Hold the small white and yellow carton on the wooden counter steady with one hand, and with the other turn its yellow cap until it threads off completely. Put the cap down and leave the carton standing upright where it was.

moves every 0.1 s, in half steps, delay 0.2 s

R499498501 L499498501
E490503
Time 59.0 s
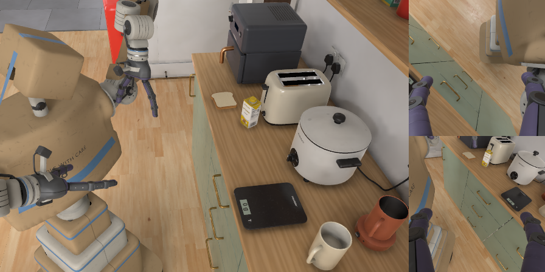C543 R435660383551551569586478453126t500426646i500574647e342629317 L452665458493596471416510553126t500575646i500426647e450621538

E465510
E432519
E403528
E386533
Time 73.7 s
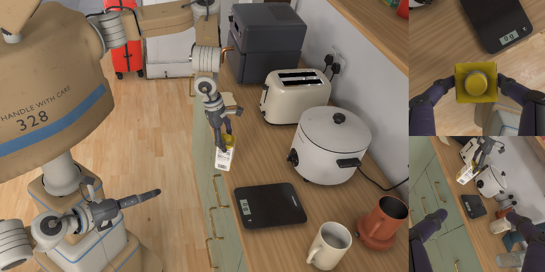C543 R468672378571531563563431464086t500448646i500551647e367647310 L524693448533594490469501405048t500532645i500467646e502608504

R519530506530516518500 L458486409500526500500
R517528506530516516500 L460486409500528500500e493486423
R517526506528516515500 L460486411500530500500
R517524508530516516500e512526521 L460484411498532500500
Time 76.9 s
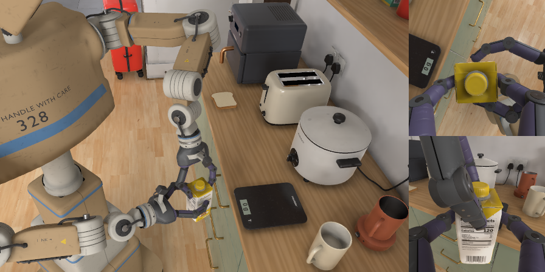C543 R501693396581518556557500418052t500466646i500535647e391669341 L503688397520594471418500443047t500531645i500468646e499604466

Rt500531489i500454480
Rt500532487i500453478
Rt500534487i500452477 Lt500478494i500532489
Rt500533487 Lt500495499i500508499
Lt500501500i500499500
Lt500503500i500497500
Lt500505500i500495500
Lt500506500i500495500
hold
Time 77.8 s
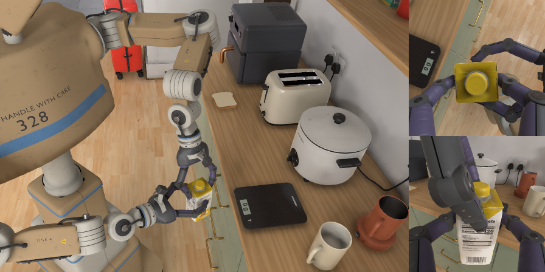C543 R501693396581518556557500418047t500469645i500533646e391669341 L503688397520594471418500443053t500534646i500465646e499604466

Li500498500
L496494500502502500500
L498482500509506505500
L500470500515508508500
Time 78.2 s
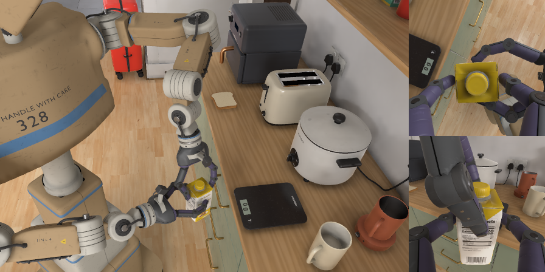C543 R501693396581518556557500418047t500469645i500533646e391669341 L503688397520594471418500443062t500540646i500461646e499604466

L498462500521512510500
L496460500525514513500t500492500i500508500e466462450
L496468498525514513500t500495500i500507500e456460443
L498476498521512512500t500499500i500501500e458474445
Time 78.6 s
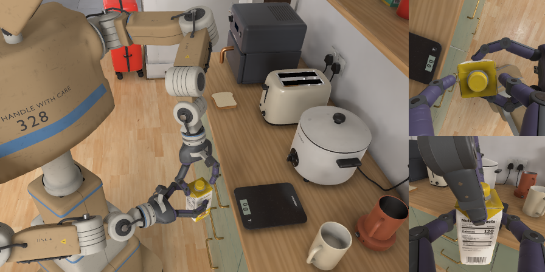C543 R501693396581518556557500418047t500469645i500533646e391669341 L503684397514597479415501447063t500540646i500461646e496600462

L500482500517508510500t500496500i500505500e463488451
L498486502511506505500e470494460
L498492502506504503500
Li500503500
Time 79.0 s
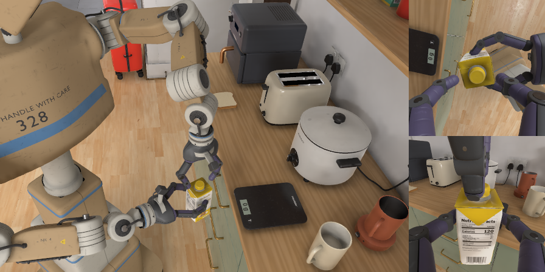C543 R501693396581517556557500418047t500469645i500533646e391669341 L503678397502600496410500456053t500536646i500466646e488593451

Lt500486497i500520495
Lt500499500i500503500
Lt500501501i500498501
hold
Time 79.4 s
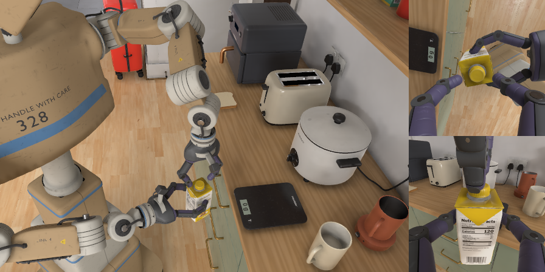C543 R501693396581517556557500418047t500469645i500533646e391669341 L503677397500600498409500458038t500528645i500474646e486593449

R496494502 L493496505i500495501
Re505492495
R496496502 L496496504
hold
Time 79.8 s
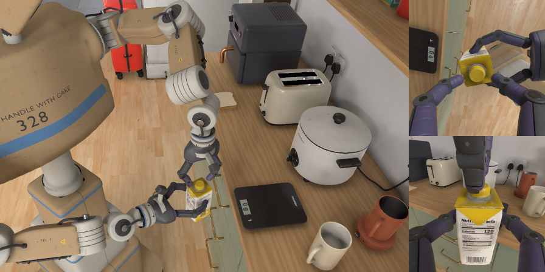C543 R501693396581517556557500418047t500469645i500533646e391669341 L503677397500600498409500458040t500529646i500473647e486593450

hold
L496506502t500499500i500502500
L496514502t500495499i500507499
L498518502t500499500i500501500
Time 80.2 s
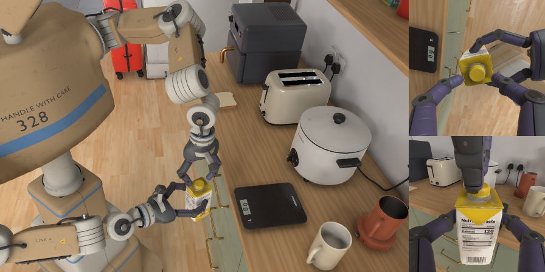C543 R501693396581517556557500418047t500469645i500533646e391668340 L502677397500600498409500458041t500529646i500472647e486592450

L498516502502500500500
L496508500t500501500
L496502500502500500500
hold
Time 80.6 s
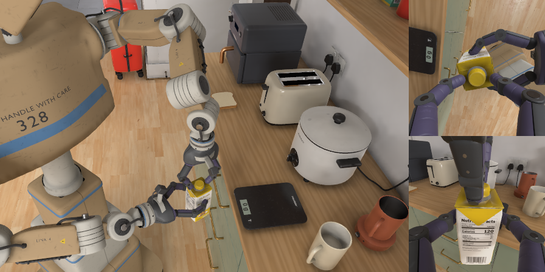C543 R501693396581518556557500418047t500469645i500533646e391668340 L502680397500600499409500458035t500527646i500475646e486595449

hold
L498496504
Lt500496499i500507498
Lt500498500i500502500
L496498504t500495499i500509498
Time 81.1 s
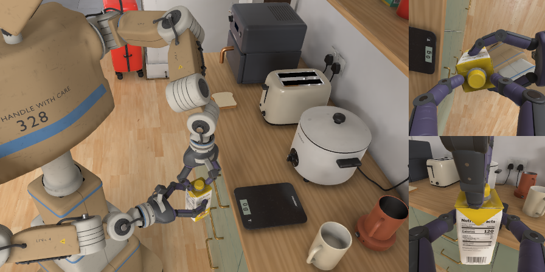C543 R501693396581517556557500418047t500469645i500533646e391668340 L502681397500600500409500458037t500527646i500474647e486595448

Lt500497501i500502501
Lt500497501i500503501
Lt500497501i500502501
Lt500495500i500504500
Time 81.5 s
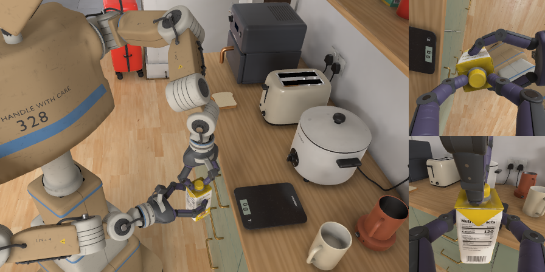C543 R501693396581517556557500418047t500469645i500533646e391668340 L502681397500600500409500458027t500523646i500479646e486595448

Lt500495500i500501500
Lt500493497i500512496
Lt500481491i500530486
Lt500471484i500544473
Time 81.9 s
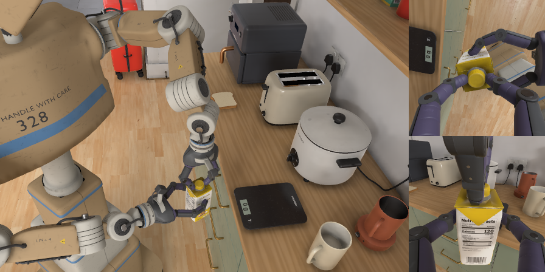C543 R501693396581517556557500418047t500469645i500533646e391668340 L502681397500600500409500458024t500519647i500479647e486595448

L498496504t500469482i500545470
Lt500469483
hold
Li500545470
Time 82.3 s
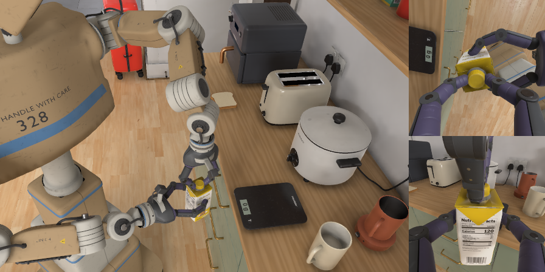C543 R501692396581517556557500418047t500469645i500533646e391668340 L502681397500600500409500458019t500518645i500482646e486595448

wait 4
L496494502
hold
hold
L498494504500492500500
L498494504500484500500
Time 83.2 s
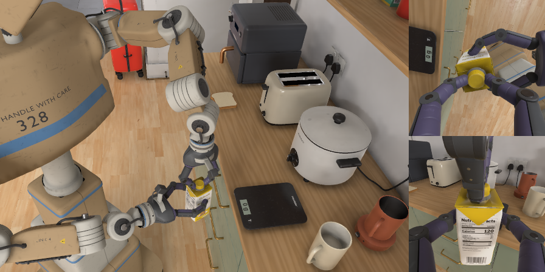C543 R501692396581517556557500418047t500469645i500533646e391668340 L502681397500600500409500458019t500517645i500482646e486595448

L498494504500480500500
L498494502500478500500
L496494502500476500500
L496494504500474498500
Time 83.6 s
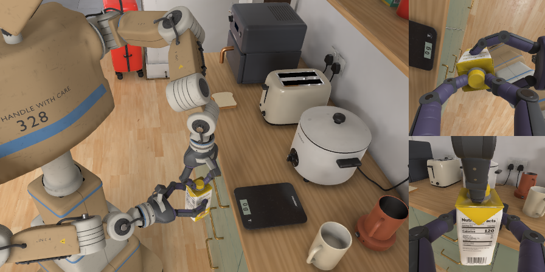C543 R501692396581517556557500418047t500469645i500533646e391668340 L502681397500600500414500449020t500518645i500482646e486596448

L498494504500474498500
L498494502500474500500
L498496502500472500500e495498495
Rt500530489 L498496502500474500500
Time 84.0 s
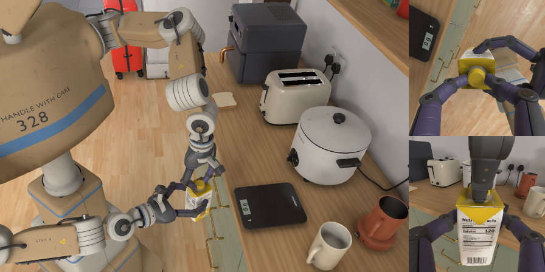C543 R501692396581517557557500418047t500470645i500533647e391668340 L502681397501600500424501435019t500517645i500482646e486596448

L498494502500482500500
L498494502
hold
hold
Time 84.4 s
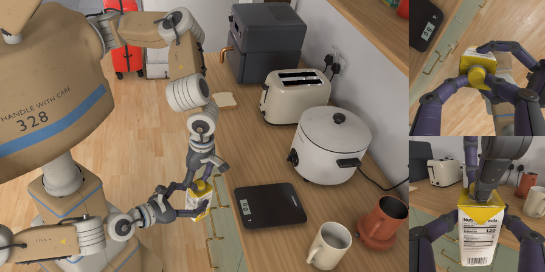C543 R501692395581517556557500418047t500470645i500534647e391668340 L502681397500600501436500423018t500517645i500483646e486596448

L498498502
hold
L498496502
hold
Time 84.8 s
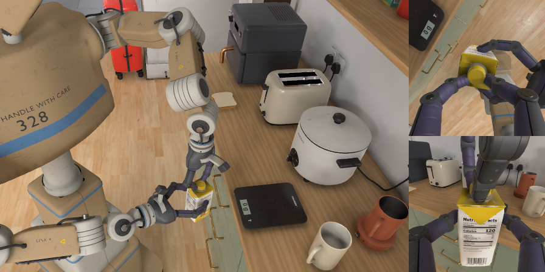C543 R501692395581517556557500418047t500470645i500534647e391668340 L502681397500600500437500422017t500517645i500483646e486596448

Lt500482492i500529486
Lt500497499i500506499
Lt500502500i500499500
Lt500503500i500497500
L498496502t500507500i500493499
Lt500508500i500492499
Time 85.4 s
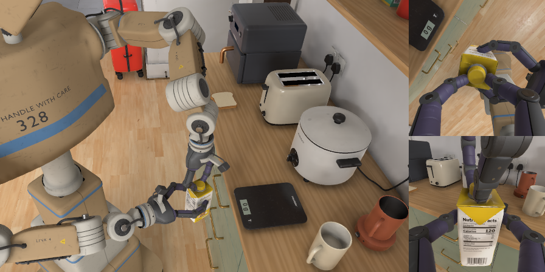C543 R501693396581518556557500418047t500470645i500534647e391668340 L502681397500600500437500422023t500519645i500480647e486596448

Ri500451476 Lt500507501
Lt500503501i500497501
L498498504500510500500
L498494502500532500500
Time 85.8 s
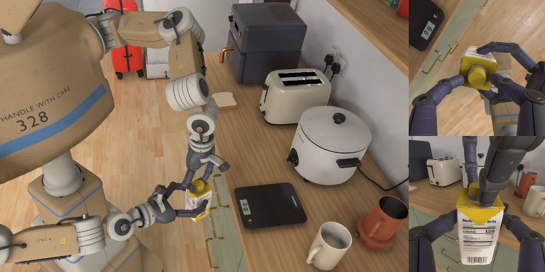C543 R501693396581518556557500418047t500470645i500533647e391668340 L502681397500600500437500422038t500528646i500473646e486596448

L498492502500552500500
L498494502500558500500
L498496502500548500500
L496496504500526500500
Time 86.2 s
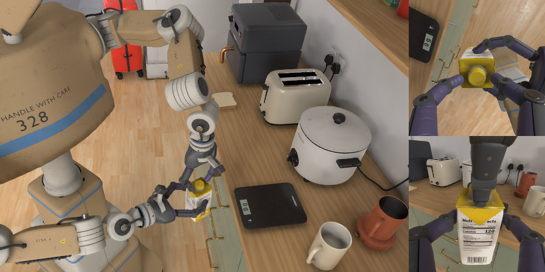C543 R501693396581517556557500418047t500470645i500533647e391668340 L502680397500600500418500443039t500528646i500473647e486594448

hold
L498498502
L498498502
L498500502498500500500t500499500i500501500
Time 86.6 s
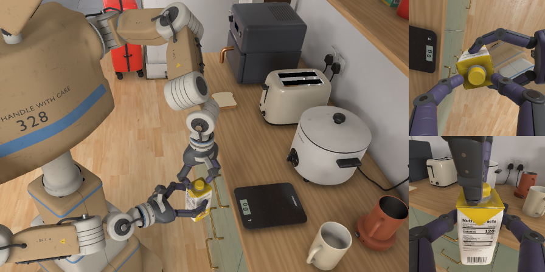C543 R501693396581517556557500418047t500470645i500533647e391668340 L502680397500600500409500458038t500528646i500473647e485593448

L500504500498500504500
L500506500498500504500
L498502502498500502500
L498498502
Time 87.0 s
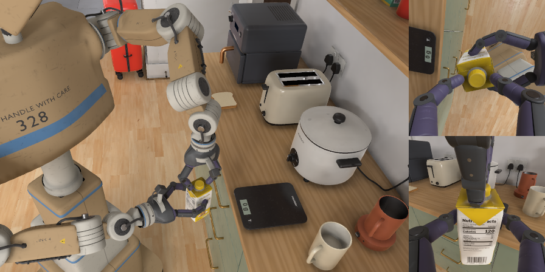C543 R501693396581517556557500418047t500470645i500533647e391668340 L503681396499600499409498458037t500527646i500473647e485594448

hold
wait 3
L496500504
hold
L498498502
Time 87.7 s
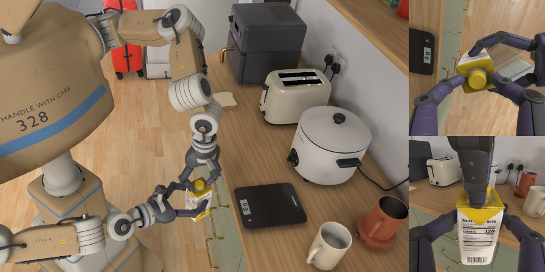C543 R501693396581517556557500418047t500470645i500533647e391668340 L503681396498600498409498458037t500527646i500474647e486594448

hold
hold
L496496504t500499500i500501500
Lt500495500i500506500
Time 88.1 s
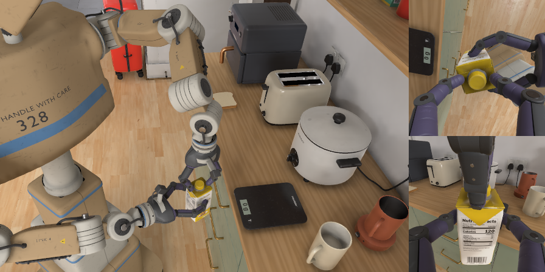C543 R501693396581517556557500418047t500470645i500533647e391668340 L503681396498600498409498458037t500527646i500474647e486594448

L496496504t500495500
Lt500495500i500506500
Lt500495500i500506500
Lt500495500i500506500
Lt500494498i500509497
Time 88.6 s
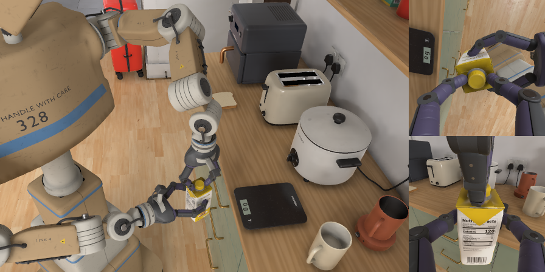C543 R501693396581517556557500418047t500470645i500533647e391668340 L503681396498600498409498458026t500522646i500479647e486594448

Lt500482492i500527487
Lt500471485i500542474
Lt500468481i500545469
Lt500468482i500546470
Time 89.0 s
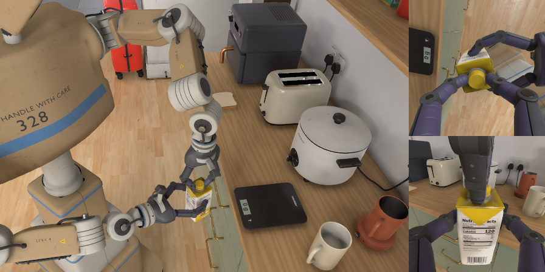C543 R501693396581517556557500418047t500470645i500533647e391668340 L503681396498600498409498458021t500519646i500481647e486594448

hold
hold
L496496504500492500500
L496496504500484500500
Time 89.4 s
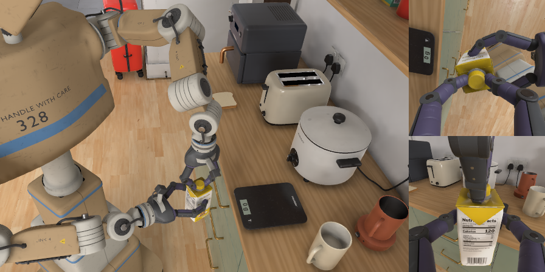C543 R501693396581517556557500418047t500470645i500533647e391668340 L503681396498600498409498458019t500518645i500482646e486594448

L498496502500480500500
L498496502500478502500
L496496502500476502500
L496496504500476500500
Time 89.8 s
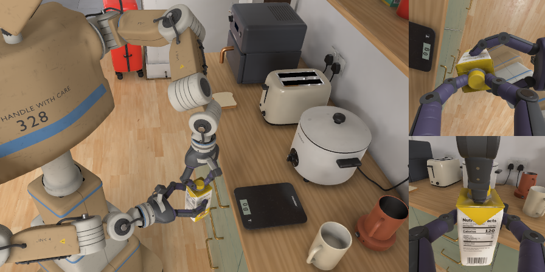C543 R501693396581517556557500418047t500470645i500533647e391668340 L503681396499600498413498451019t500518645i500482646e486595448

L496496504500484500500
hold
hold
Lt500476489i500537480
